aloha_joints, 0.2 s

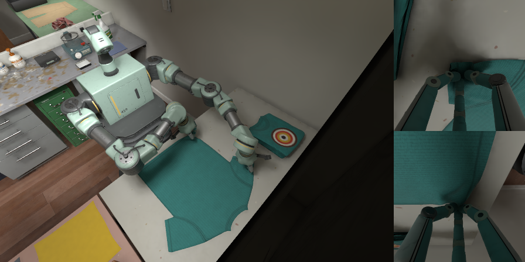R joints 83 -1 -85 106 -129 94 108, 361 170 35, 0 32 -95, -87 47 16, 0, tips 0 -11 146, 3 3 148, -6 1 149. L joints 92 13 -104 38 -125 107 -39, 672 239 16, 0 24 -97, 87 -49 -12, 7, tips 0 20 144, 7 -2 146, -6 -3 146. Torso joints 248. Base. Camera 896 -237 901, -48 39 -78, 69 72 -6
[1.602, 0.221, -1.819, 0.661, -2.182, 1.873, -0.682, 0.05, 0.000, 0.020, 0.144, 0.007, -0.002, 0.146, -0.006, -0.003, 0.146, 1.445, -0.015, -1.482, 1.844, -2.259, 1.645, 1.880, 0.00, 0.000, -0.011, 0.146, 0.003, 0.003, 0.148, -0.006, 0.001, 0.149, 0.248, 0.000, 0.000, 0.000]

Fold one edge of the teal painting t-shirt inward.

[1.605, 0.219, -1.822, 0.654, -2.180, 1.877, -0.691, 0.09, 0.000, 0.023, 0.146, 0.011, -0.007, 0.147, -0.012, -0.007, 0.147, 1.445, -0.015, -1.482, 1.843, -2.259, 1.645, 1.879, 0.36, 0.000, 0.019, 0.125, -0.036, -0.020, 0.106, 0.036, -0.021, 0.105, 0.248, 0.000, 0.000, 0.000]
